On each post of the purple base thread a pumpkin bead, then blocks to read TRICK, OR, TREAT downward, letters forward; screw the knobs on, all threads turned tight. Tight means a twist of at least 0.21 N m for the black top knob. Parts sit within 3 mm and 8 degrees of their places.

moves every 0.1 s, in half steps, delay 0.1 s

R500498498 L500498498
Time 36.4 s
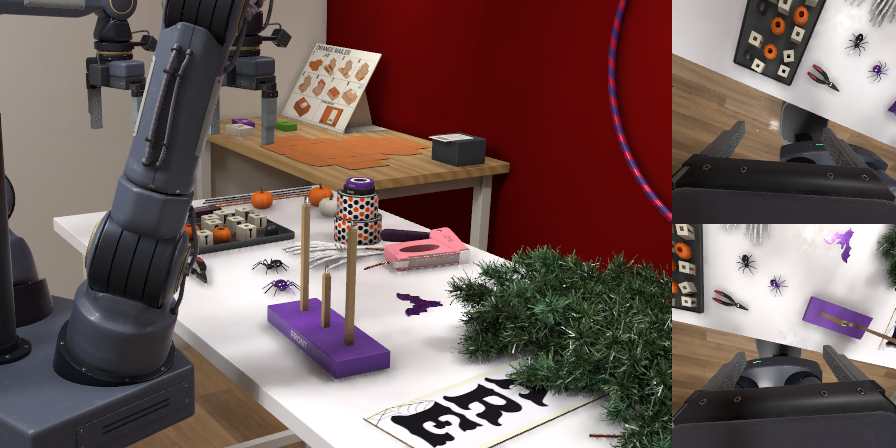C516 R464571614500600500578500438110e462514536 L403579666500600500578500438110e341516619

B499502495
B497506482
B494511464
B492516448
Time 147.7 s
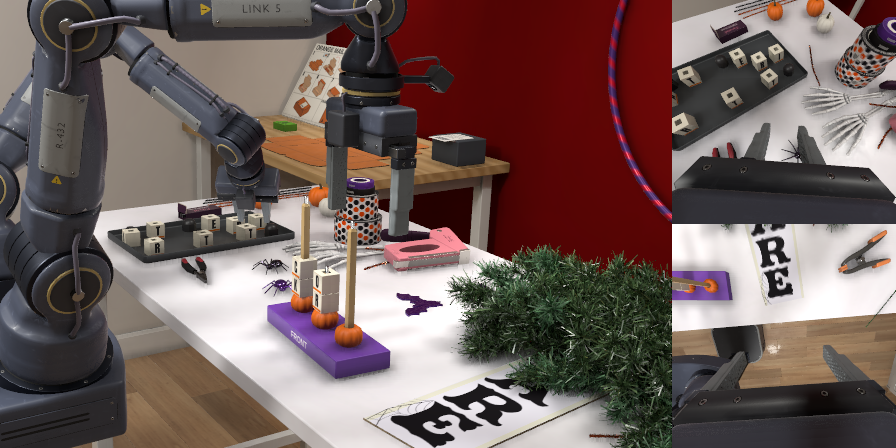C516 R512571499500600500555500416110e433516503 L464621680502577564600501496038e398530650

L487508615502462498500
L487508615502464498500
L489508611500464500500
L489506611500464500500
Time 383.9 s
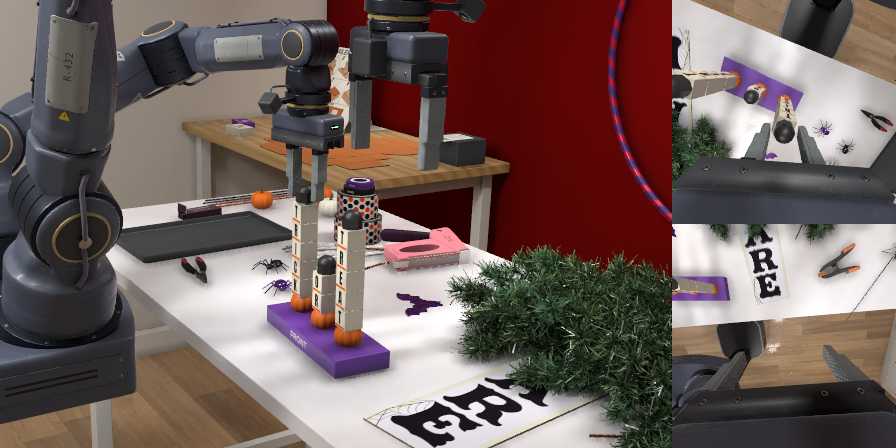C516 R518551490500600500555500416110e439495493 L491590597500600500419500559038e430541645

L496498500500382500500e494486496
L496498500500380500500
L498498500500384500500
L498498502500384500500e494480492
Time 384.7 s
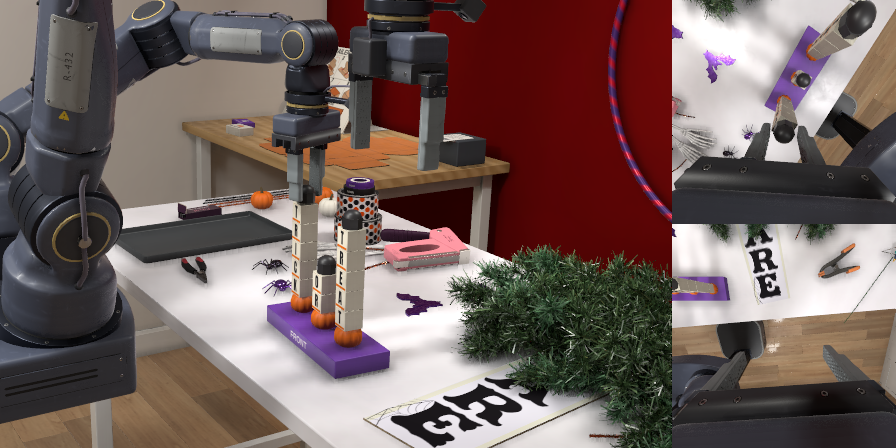C516 R518551490500600500555500416110e439495493 L491590597500600500449500414038e427533642

L498498500500382498500e491478489
L496498500500382498500
L496498500500384500500
L496498500500382500500e493482484
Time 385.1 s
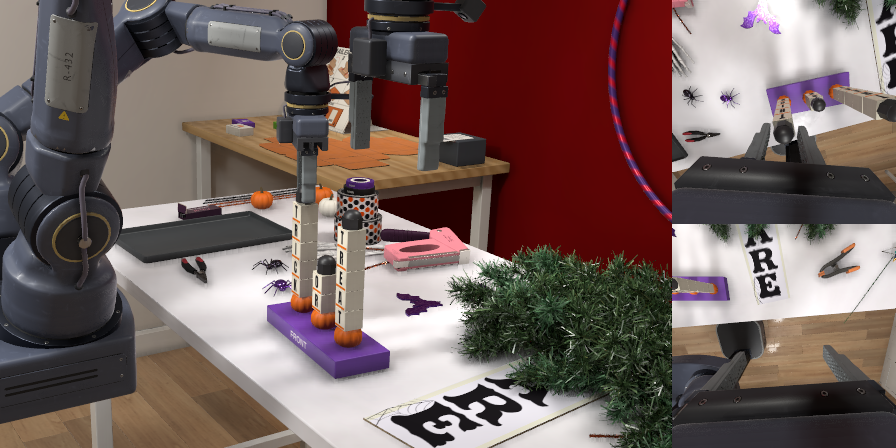C516 R518551490500600500555500416110e439495493 L491590597500600500529500404038e425528640

L498498500500382500500
L496498500498382500500
L498498500500382498500e491478485
L496498502500382498500
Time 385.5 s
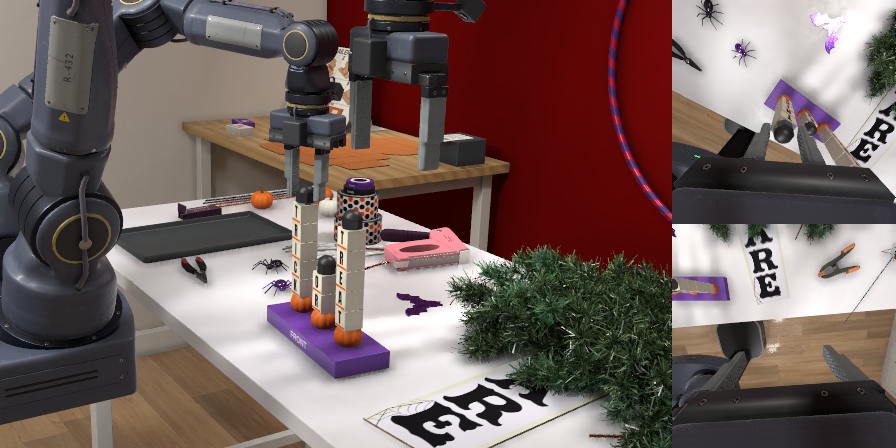C516 R518551490500600500555500416110e439496493 L491590597500600500591500458038e424523636

L496500502500384500500
L496498500500392500500e495484480
L498498500500404500500
L498498500500440500500
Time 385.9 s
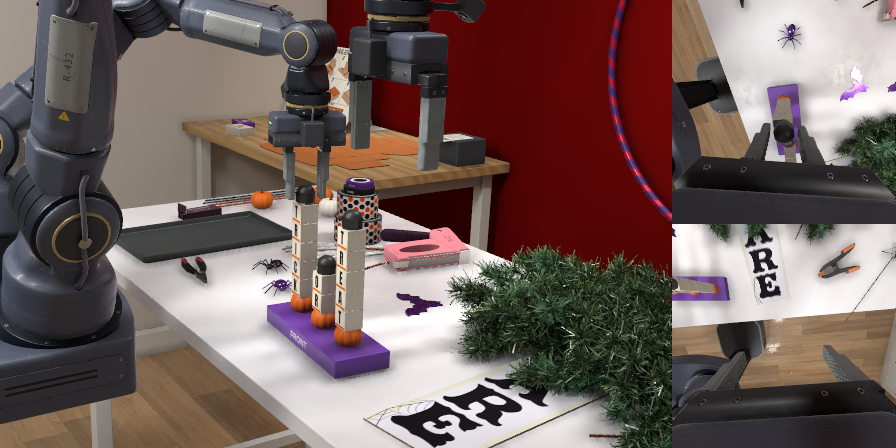C516 R518551489500600500555500416110e439495493 L491590597500600500594500535038e422519632

hold
hold
L496498500500500498500
hold
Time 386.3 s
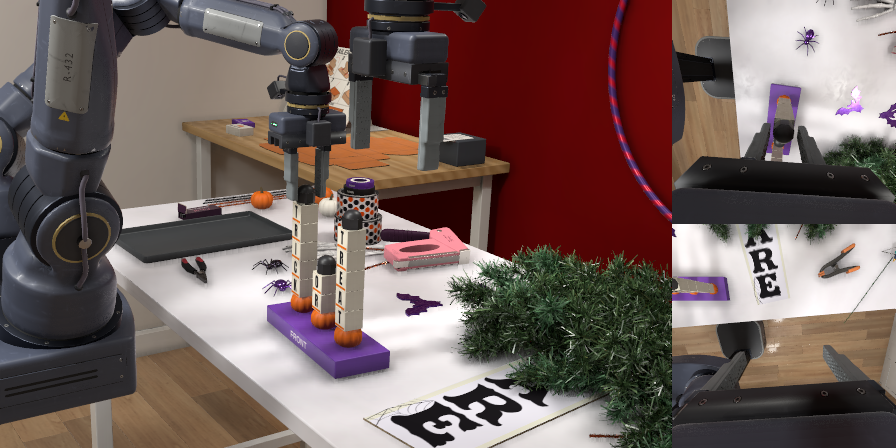C516 R518551490500600500555500416110e439496493 L491590597500600500586500551038e422518631

hold
L498498502500500500495
hold
hold
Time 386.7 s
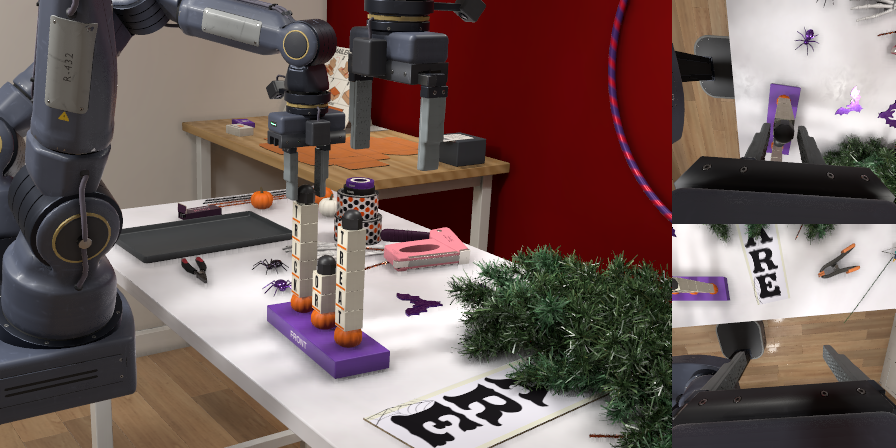C516 R518551490500600500555500416110e439496493 L491590597500600500586500552038e421518631

L496500500
L496500500500500500495
hold
L498498500500500500495
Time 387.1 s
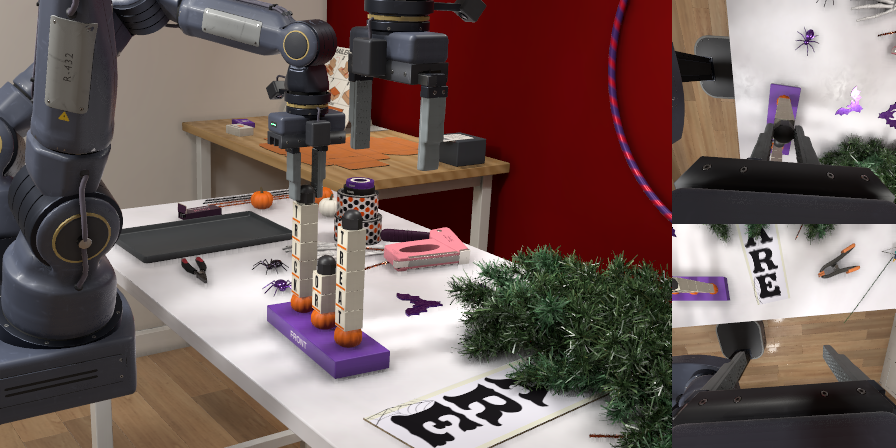C516 R518551490500600500555500416110e439496493 L491590597500600500586500552028e421518631

hold
L498498500500506500495
L498498500500528500500
L498498500500556500500
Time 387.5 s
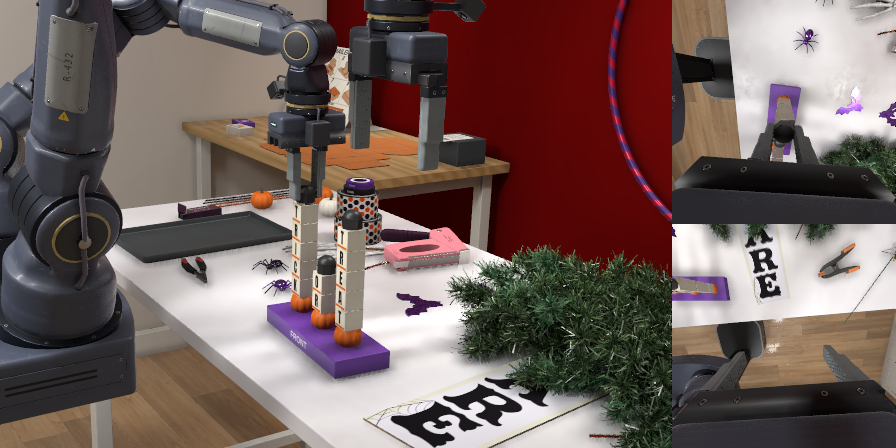C516 R518551490500600500555500416110e439496493 L491590597500600500587500549027e422518631

L498498500500584500500e507518520
L498498500500602500500
L498498500500608500500
L498498500500610500500e509522519
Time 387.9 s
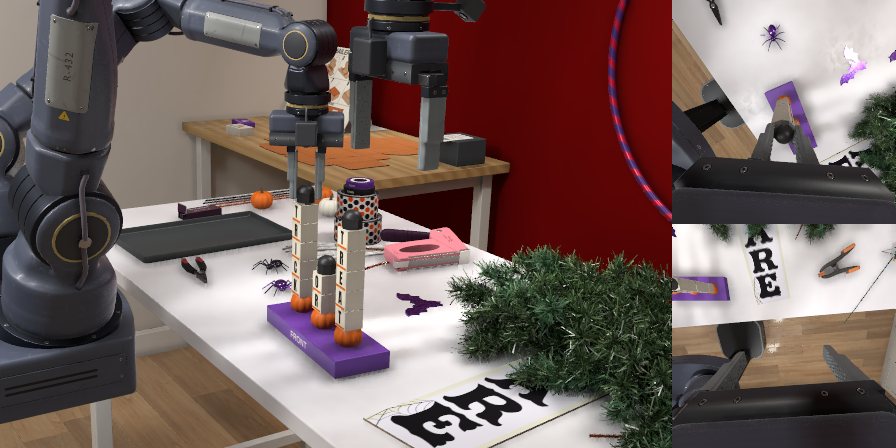C516 R518551490500600500555500416110e439495493 L491590597500600500600500492027e423521634

L498498500500612500500
L498498500498610500500
L496498500500612500500e509524517
L496498500500610500500
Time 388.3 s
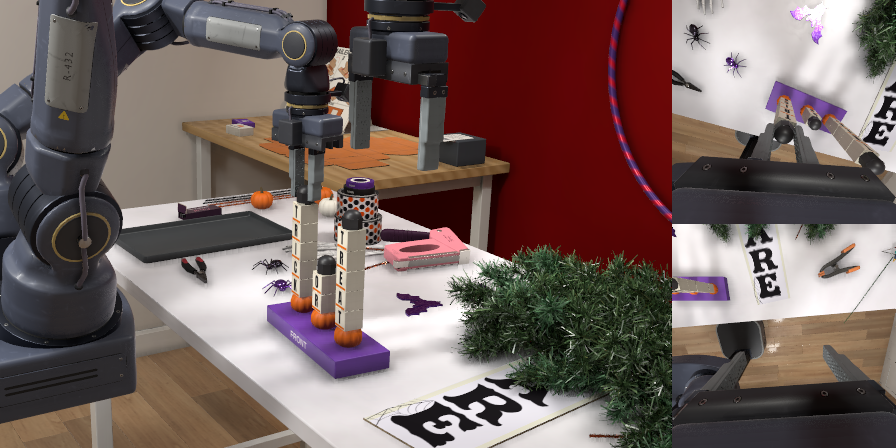C516 R518551490500600500555500416110e439495493 L491590597500600500564500423027e424524637

L496498500500610500500
L496498500500610500500e509524513
L496498500500610500500
L496498500500612500500
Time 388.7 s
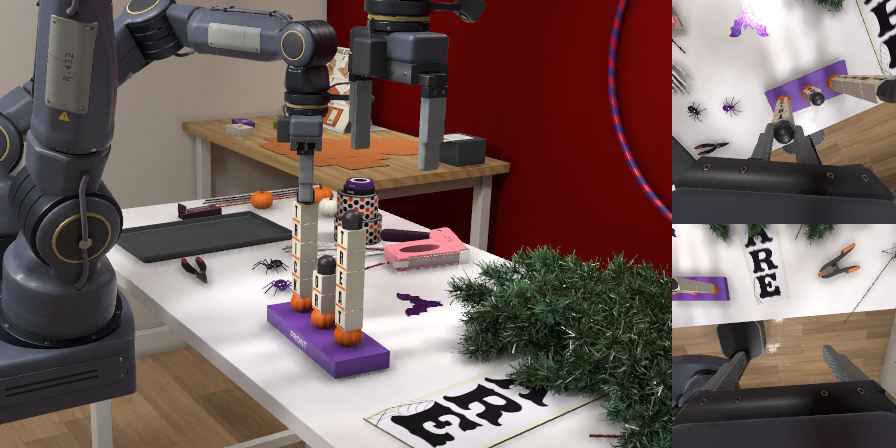C516 R518551489500600500555500416110e439496493 L491590597500600500492500400027e426529640

L496498500500612500500e511522509
L496498500500608500500
L496498500500610500500
L496498500500610500500e510524507
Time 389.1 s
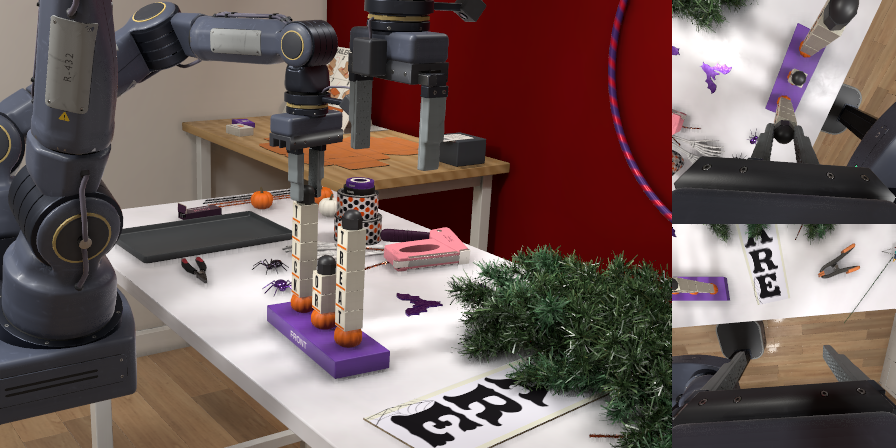C516 R518551490500600500555500416110e439496493 L491590597500600500418500442027e427534643

L498496500500612500500
L498496500500610500500
L498496500500612500500e510522505
L496496500500610500500
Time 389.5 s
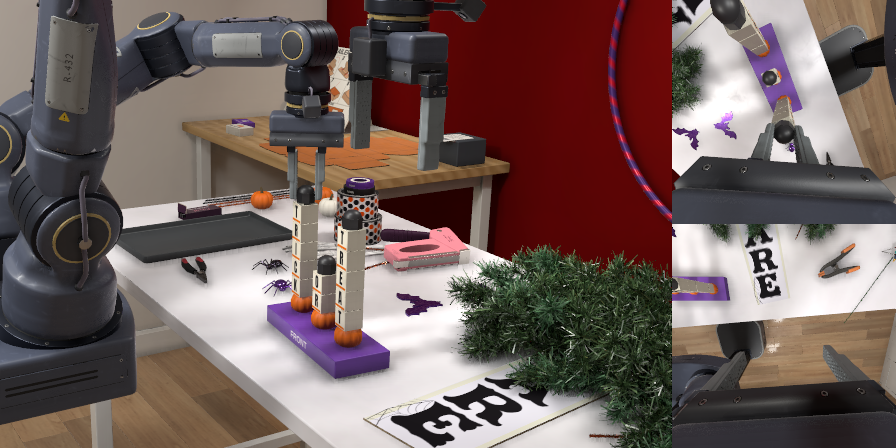C516 R518551490500600500555500416110e439496493 L491590597500600500400500508027e429537644

L496496500500610500500
L496496500500610500500e508520504
L496496500500610500500
L496496500500612500500e508522504
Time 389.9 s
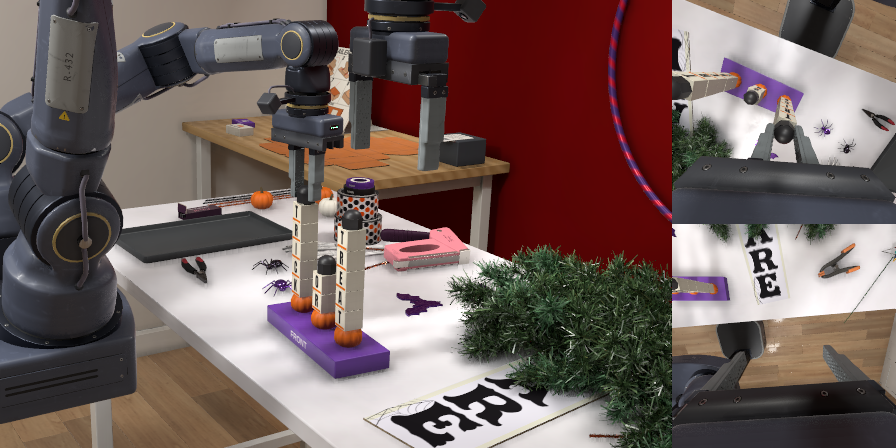C516 R518551490500600500555500416110e439495493 L491590597500600500442500581027e431543646

L498496500500610500500
L498496500500606500500
L498496500500594500500e506514500
L496496500500572500500
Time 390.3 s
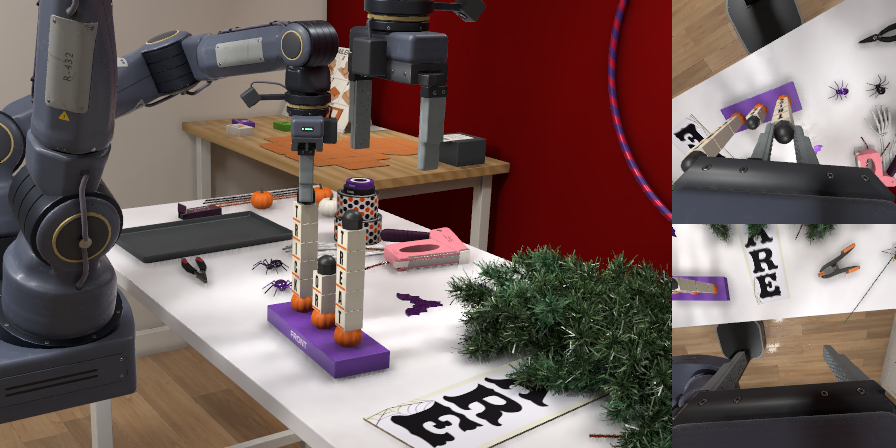C516 R518551490500600500555500416110e439495493 L491590597500600500505500600027e432545646

L496496500500542500500
hold
hold
hold
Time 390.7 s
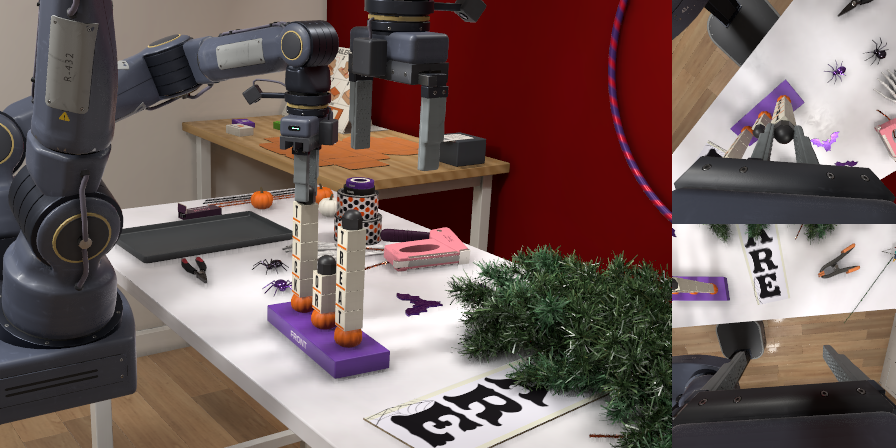C516 R518551490500600500555500416110e439496493 L491590597500600500530500595027e432546646

hold
hold
L496494498
hold
hold
hold
L496494500500500500511
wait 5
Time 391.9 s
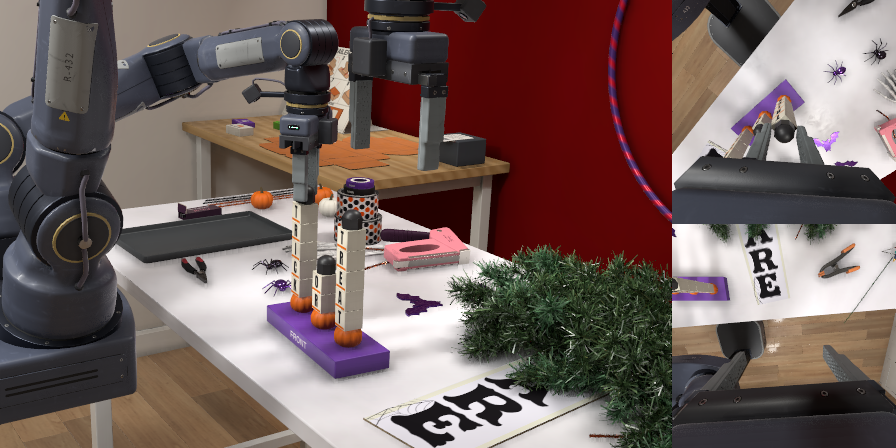C516 R518551489500600500555500416110e439496493 L491589597500600500530500595038e432546646

L498502502500492500500
L498502502500476500500
L498500500500446498500e498498500
L496498500500414498500
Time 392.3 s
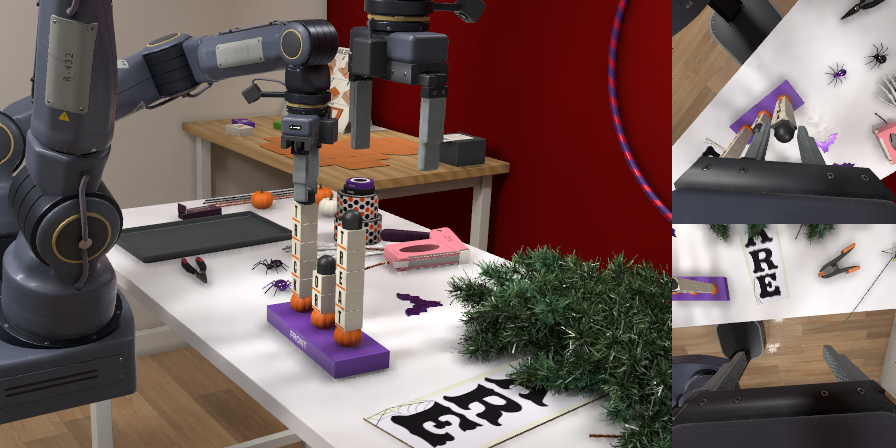C516 R518551490500600500555500416110e439496493 L491590597500600500520500598038e432545646

L496498500500390500500e496488498
L496498500500384500500
L498500500500382500500e496486496
L496500502500384500500
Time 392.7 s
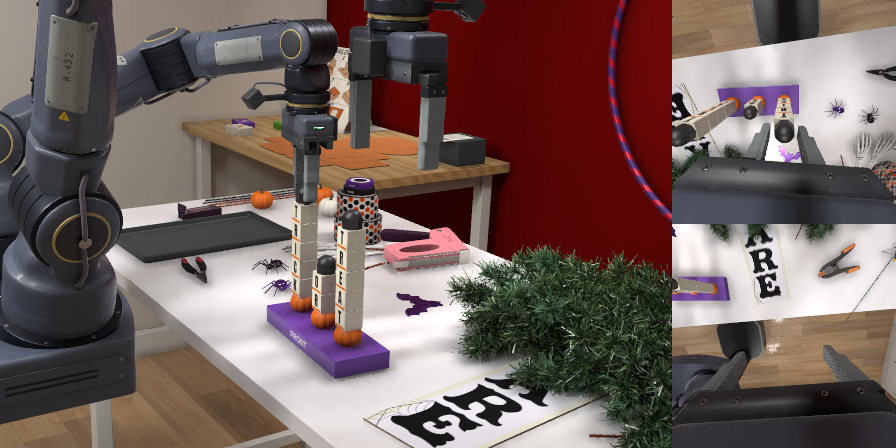C516 R518551490500600500555500416110e439495493 L491590597500600500446500584038e431542646

L498498502500382500500
L496498500500382500500e494482494
L496498500500382500500
L496500500500380500500e494484494
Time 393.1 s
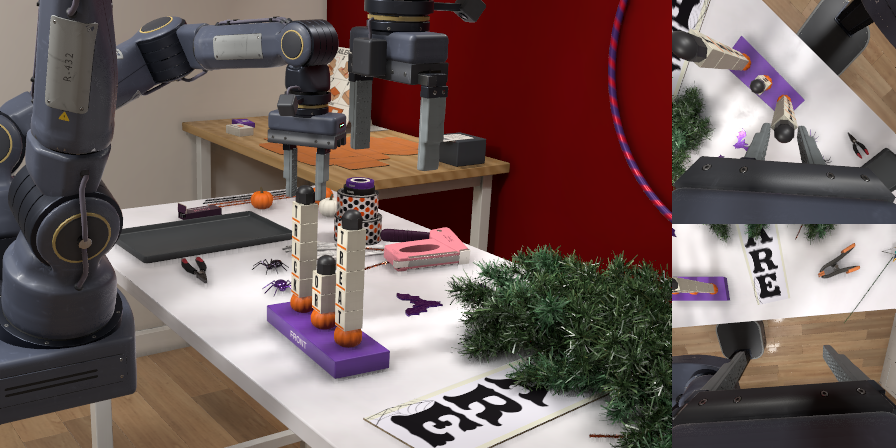C516 R518551490500600500555500416110e439496493 L491590597500600500404500528038e429539645

L498496500500382498500
L498498500500384498500e494482492
L496498500500384500500
L496498500498384500500
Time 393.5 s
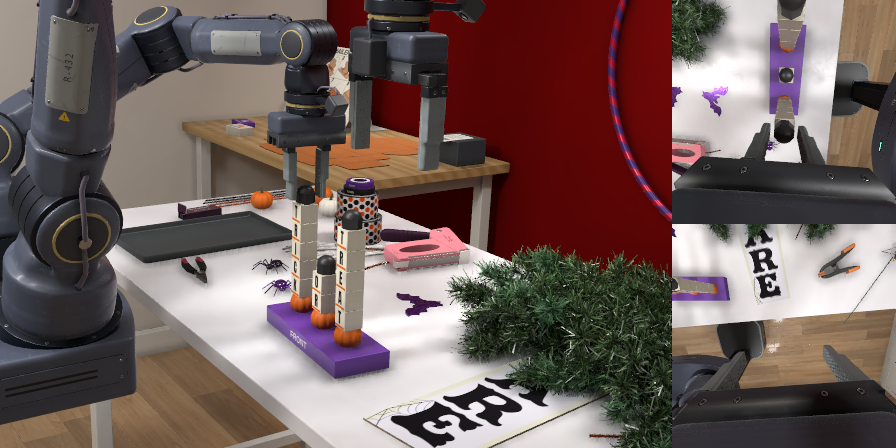C516 R518551490500600500555500416110e439496493 L491590597500600500415501447038e428535643

L498498500498384500500e493480490
L498498500500382500500
L496498500500384500500e495482488
L496498502500380500500
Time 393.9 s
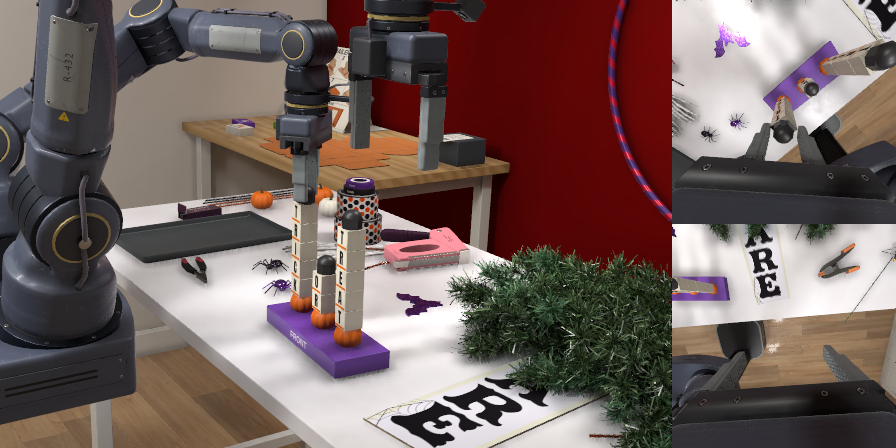C516 R518551490500600500555500416110e439496493 L491590597500600500481500402038e426530641

L496498502500380500500
L498498500500384500500e493480484
L498498500500382498500
L496498500500382500500
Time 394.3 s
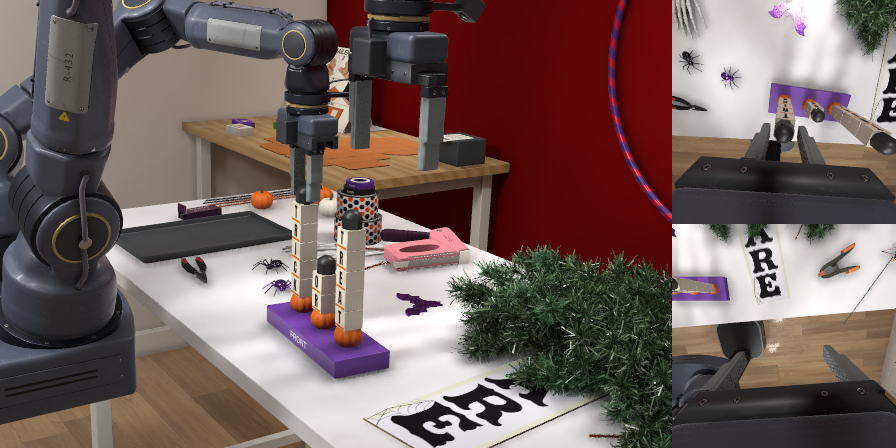C516 R518551490500600500555500416110e439496493 L491590597500600500560500420038e424526638

L496498500500382500500e493480484
L498498500500384500500
L498500502500386498500
L498498500500394498500e491484483
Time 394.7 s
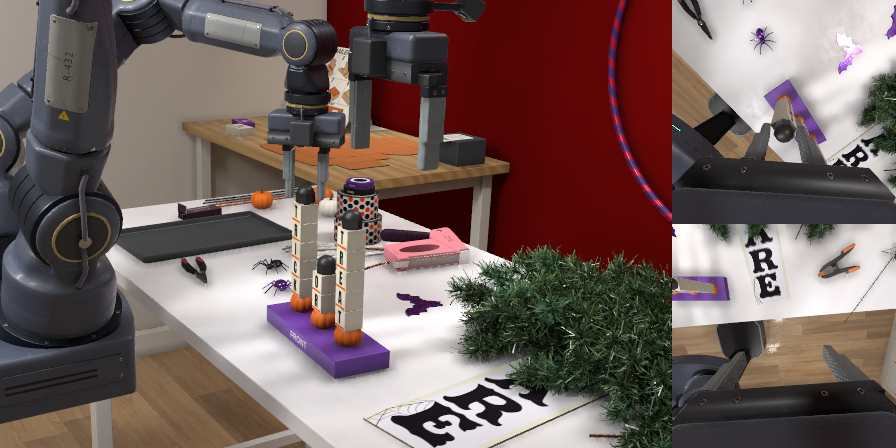C516 R518551490500600500555500416110e439495493 L491590597499600500600501492038e423521634

L496498500500418500500
L496498500500460500500
hold
hold
